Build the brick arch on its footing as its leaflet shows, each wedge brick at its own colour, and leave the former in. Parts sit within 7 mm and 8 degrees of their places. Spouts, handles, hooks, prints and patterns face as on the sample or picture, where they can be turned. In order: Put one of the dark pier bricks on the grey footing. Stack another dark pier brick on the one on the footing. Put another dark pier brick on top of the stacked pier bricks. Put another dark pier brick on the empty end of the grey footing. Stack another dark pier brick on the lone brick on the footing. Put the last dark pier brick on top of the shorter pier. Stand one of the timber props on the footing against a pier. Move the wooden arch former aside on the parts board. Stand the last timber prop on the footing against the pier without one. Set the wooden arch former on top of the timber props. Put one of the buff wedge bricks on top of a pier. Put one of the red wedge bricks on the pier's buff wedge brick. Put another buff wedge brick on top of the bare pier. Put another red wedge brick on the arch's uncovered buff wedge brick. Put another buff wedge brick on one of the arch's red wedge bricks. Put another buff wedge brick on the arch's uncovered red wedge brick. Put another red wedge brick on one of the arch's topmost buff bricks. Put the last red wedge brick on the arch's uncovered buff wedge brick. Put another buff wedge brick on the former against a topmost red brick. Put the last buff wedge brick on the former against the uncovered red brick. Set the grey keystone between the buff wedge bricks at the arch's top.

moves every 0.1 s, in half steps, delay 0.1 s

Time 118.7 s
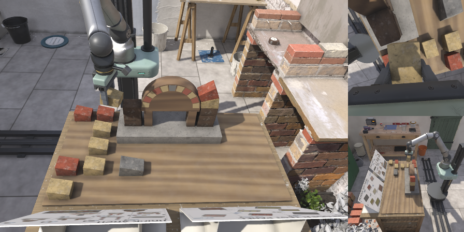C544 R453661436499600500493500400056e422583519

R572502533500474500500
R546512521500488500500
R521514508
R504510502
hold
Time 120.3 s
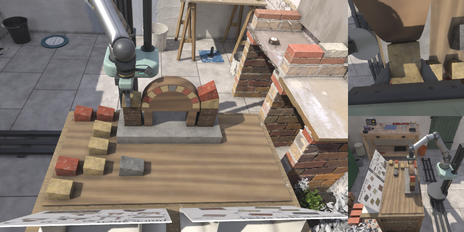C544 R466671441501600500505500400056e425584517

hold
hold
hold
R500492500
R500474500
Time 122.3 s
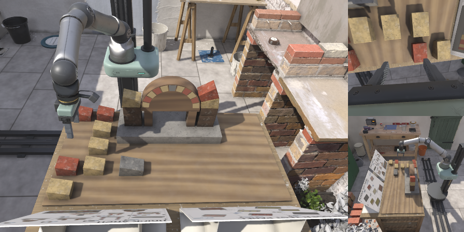C544 R417677395492599488506488401076e415615492

R472586437496500504500
R482582460496500502500
R492562479
R497532492
R502512496
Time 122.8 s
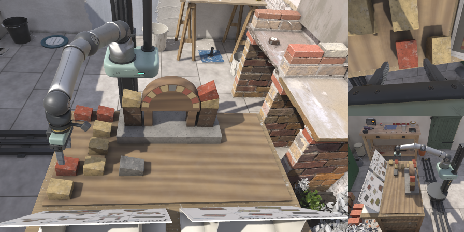C544 R412695385491599486506487401076e418633484

hold
R500500500
hold
R500512498
R497536494498500502500
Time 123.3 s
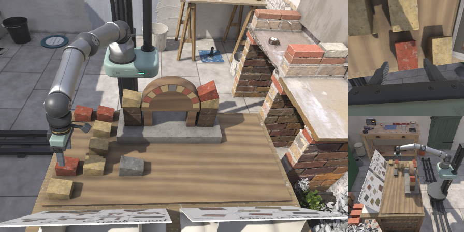C544 R412696385491599486506486401076e418634483

R495554490
R495558490
R495550492
R496536496
R498520496
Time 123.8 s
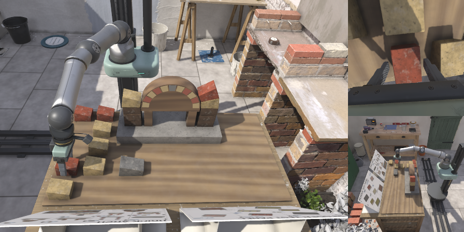C544 R411710383490598485507486401076e419642481

R500510496
R500506500500500500460
R500504500500500500460
R500502500500500500460
R500504500500500500490
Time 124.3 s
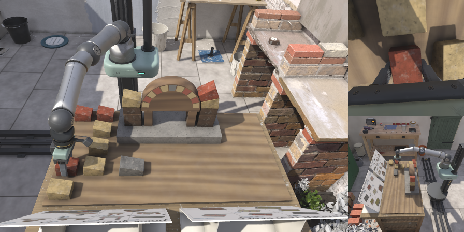C544 R411711382490598485507486401060e419643481

R500504500500500500490
R500504500500500500490
hold
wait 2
R500486500
R500462500
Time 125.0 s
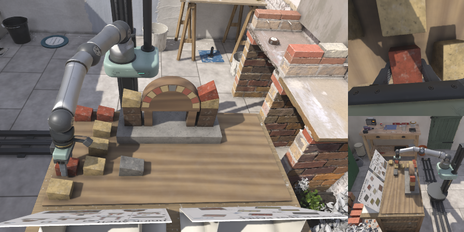C544 R411710383489598486506487401057e419643481

R507422505498500500490
R516392515500500502490
R520374522503500506490
R527378525503500508490
R529378531503502510500e518436520
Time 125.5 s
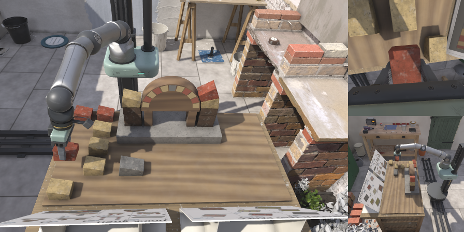C544 R415682387486598487507488401056e422627485

R532380537505502512500
R540388542505502512500
R552396553505502512500
R565416566505500510500
R574438575505500510500
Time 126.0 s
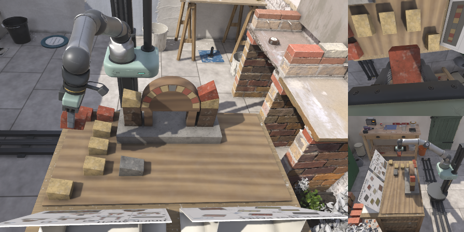C544 R428654400475597491507493400056e429607494

R583462584505502512500
R587480588505502512500
R587490588505502510500
R589492590505502510500
R589488590505502510500e528462543
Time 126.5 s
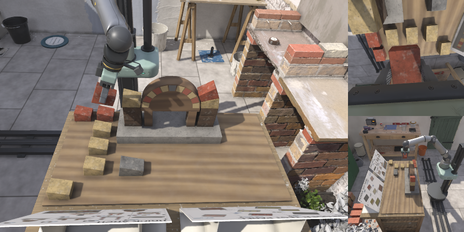C544 R452648424465594496506497400056e437589510

R587486586505500510500
R573502571503500506500
R560522554
R533528531
R513524511502500500500
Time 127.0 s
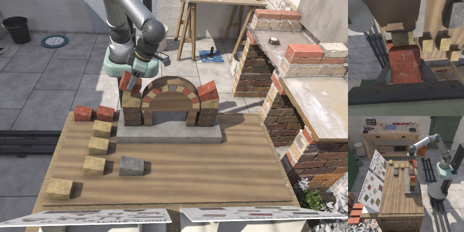C544 R469650441461592497505499400056e442583517

R504514500
hold
hold
hold
R500512500
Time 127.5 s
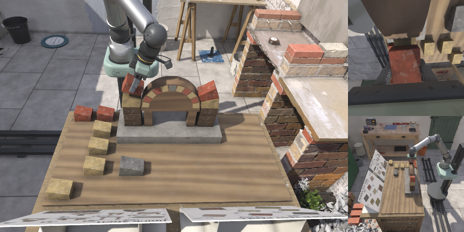C544 R470652441461592498505500400056e443584517

R502524500500502500500
R502526498
R504518500
R502510502
R502506500
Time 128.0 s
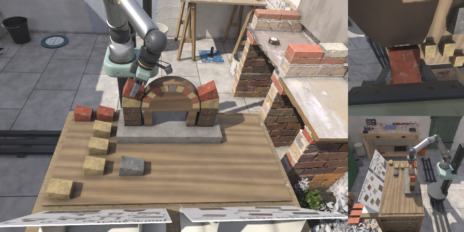C544 R470658441461592498505500400056e443585515

hold
hold
hold
R500502500500500500516
hold
hold
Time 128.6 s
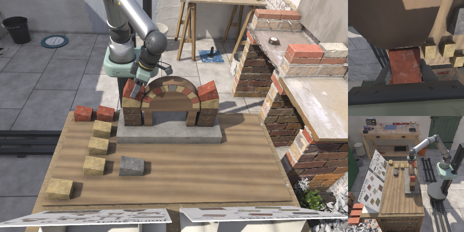C544 R470659441461592498504500400072e443585515

hold
R502490502
R506472501
R514442501500500498500
R522410500500500496500
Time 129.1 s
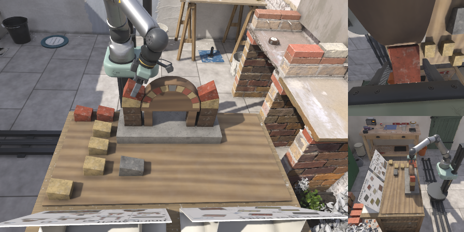C544 R472652441462592498504500400072e444584516

R496418496501500492500
R442464488500500484500
R399498478502500480500
R385508477502500478500
R391528479502500478500e429496511
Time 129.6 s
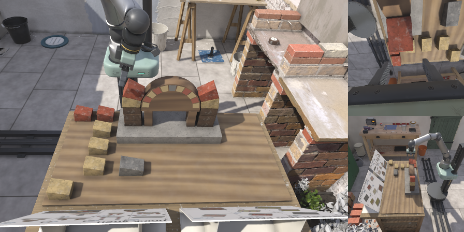C544 R455643437476597499505500400072e433581521

R401556480500500478500
R424584483500498478500
R449604489502498478500
R465616491502500478500
R475622492500500478500
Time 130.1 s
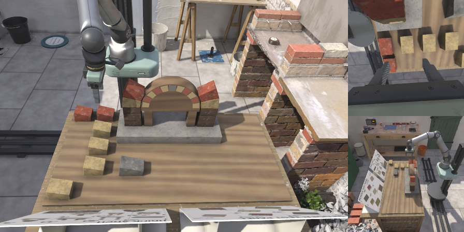C544 R436667433498600500505501400072e417585518

R481620496500500480500
R486618497500500484500
R492598497499500490500
R498568498499500494500
R502538500500500498500
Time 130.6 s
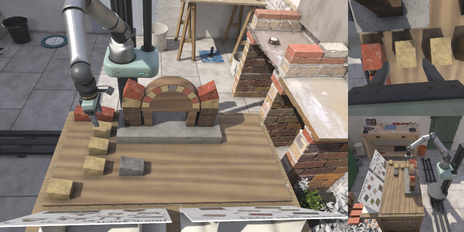C544 R433695432511599501506500400072e408595510

R500514500
hold
hold
hold
R504522500
R506546501500500502500
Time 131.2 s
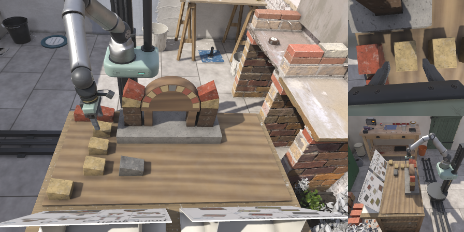C544 R433697432511599500505500400072e408596509

R506554501
R506548499
R504536500
R502524502
R500514502
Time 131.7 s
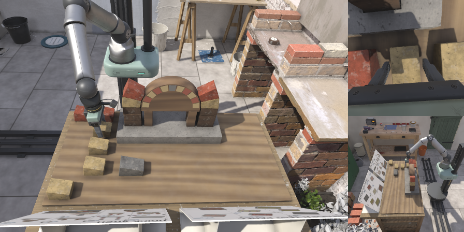C544 R435710432510599501506500400072e408601504

R500508498500500500460
R500504498500500500460
R500502500500500500460
R500502500500500500490
R500502500500500500490
R500502500500500500490
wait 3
R500484500
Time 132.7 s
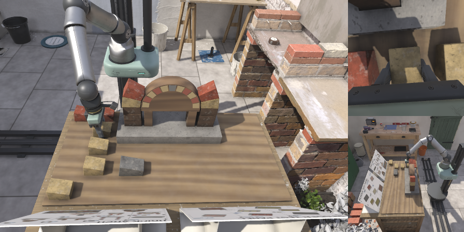C544 R435711432510599501505500400056e408601504

R502464500
R504428500498500502500
R506400501501500506500e512458535
R508384503499500510500
R510382503500500516500
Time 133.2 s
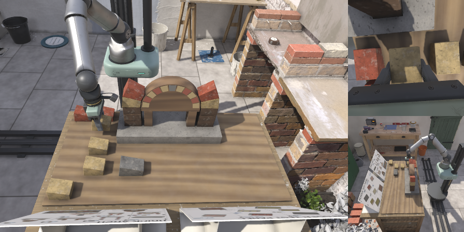C544 R436694433507600501505500400056e412592511

R514380503500500520500
R514382503498500520500
R512382503498500520500
R514382503500500520500
R520384504500500520500
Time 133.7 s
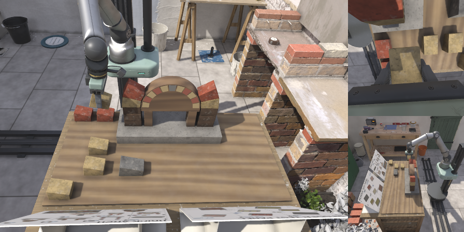C544 R439661434488599499505500400056e424582520

R527386505498500522500
R541392508498500522500
R559404510500500520500
R580436516500500520500
R599472520498500520500
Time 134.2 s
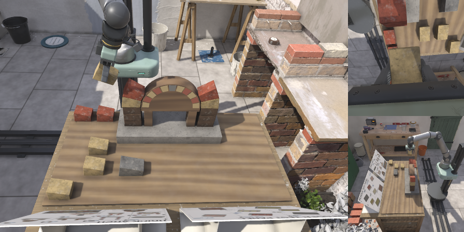C544 R451632436469595499505500400056e437581520

R607498521498500520500
R602516520500500518500
R576540515501500510500
R545554510500500504500e515514484
R517546504
